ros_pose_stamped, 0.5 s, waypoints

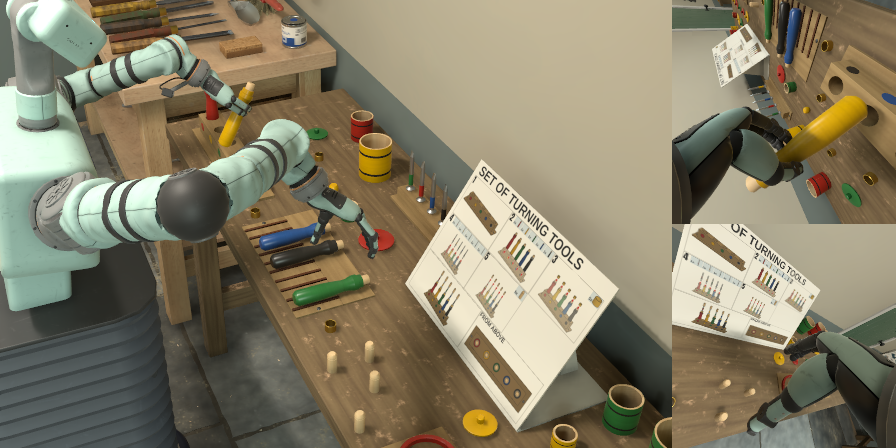R 463 -323 266, 0 0 -100, 78 -63 0, 81, tips 13 -10 103, 18 89 104, 3 90 105. L 501 353 185, 67 30 -68, -33 94 10, 18, tips 12 -23 104, 20 -55 106, 5 -53 105. Base. Camera -9 -1397 1146, 32 75 -58, 92 -39 0
right_pose: {position: {x: 0.4629, y: -0.3226, z: 0.2656}, orientation: {x: -0.903, y: -0.431, z: 0.000, w: 0.002}}
right_gripper: {position: 0.0806}
right_thumb: {thumb_x: 0.0126, thumb_y: -0.0103, thumb_z: 0.1033}
right_index: {index_x: 0.0178, index_y: 0.0890, index_z: 0.1043}
right_middle: {middle_x: 0.0034, middle_y: 0.0896, middle_z: 0.1053}
left_pose: {position: {x: 0.5005, y: 0.3526, z: 0.1845}, orientation: {x: -0.134, y: 0.907, z: 0.110, w: 0.384}}
left_gripper: {position: 0.0185}
left_thumb: {thumb_x: 0.0123, thumb_y: -0.0227, thumb_z: 0.1042}
left_index: {index_x: 0.0199, index_y: -0.0546, index_z: 0.1055}
left_middle: {middle_x: 0.0052, middle_y: -0.0530, middle_z: 0.1053}
base: {forward: 0.0000, left: 0.0000, turn_left: 0.000}

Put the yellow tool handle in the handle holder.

right_pose: {position: {x: 0.4629, y: -0.3225, z: 0.2656}, orientation: {x: -0.903, y: -0.430, z: 0.000, w: 0.002}}
left_pose: {position: {x: 0.4846, y: 0.4876, z: 0.1724}, orientation: {x: -0.203, y: 0.735, z: 0.173, w: 0.623}}
left_gripper: {position: 0.0040}
left_thumb: {thumb_x: 0.0132, thumb_y: -0.0387, thumb_z: 0.0993}
left_index: {index_x: 0.0188, index_y: -0.0461, index_z: 0.1032}
left_middle: {middle_x: 0.0051, middle_y: -0.0447, middle_z: 0.1021}
base: {forward: -0.0002, left: -0.0001, turn_left: 0.000}
